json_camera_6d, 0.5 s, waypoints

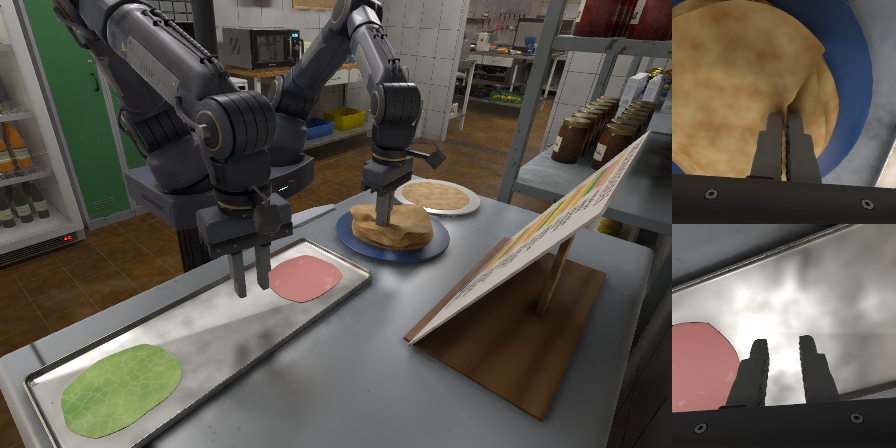R -119 84 536, -3 88 48, -83 25 -51, 23. L 94 -10 759, -4 88 48, -61 36 -71, 3. Base. Camera 402, 4 -88 -48
{"right": {"position": [-0.119, 0.084, 0.536], "rotation": [0.564, 0.412, -0.715, -0.825, 0.248, -0.507], "gripper": 0.023}, "left": {"position": [0.094, -0.010, 0.759], "rotation": [0.792, 0.317, -0.521, -0.609, 0.357, -0.708], "gripper": 0.003}, "base": [0.000, 0.000, 0.000]}

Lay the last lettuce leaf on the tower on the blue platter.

{"right": {"position": [-0.210, 0.153, 0.448], "rotation": [0.183, 0.476, -0.860, -0.982, 0.055, -0.178], "gripper": 0.023}, "left": {"position": [0.094, -0.007, 0.762], "rotation": [0.792, 0.317, -0.522, -0.610, 0.356, -0.708], "gripper": 0.005}, "base": [0.000, 0.000, 0.000]}
